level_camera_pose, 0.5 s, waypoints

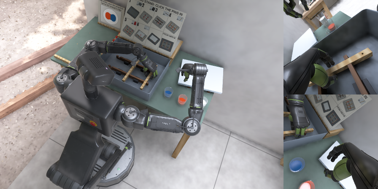R 322 1020 806, 0 100 0, -5 0 100, 29, tips 15 25 124, 23 69 125, 6 68 125, -10 40 66, -21 39 59. L 120 1164 915, 2 100 -5, -91 4 41, 30, tips 15 -23 124, 23 -67 125, 6 -67 125, -10 -42 58, -22 -41 53. Base. Camera 2002, 5 84 55, 100 -6 0
R580755452500600500495500600029t500500500i500500500m500500500r500500500l500500500 L530791479502600495409504541030t500500500i500500500m500500500r500500500l500500500 B500500500

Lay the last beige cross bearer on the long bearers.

R580755452500600500495500600028t500499500l501500500 L530785479502600495408504538035t500502500i500494500m500494501r500500505l500501506
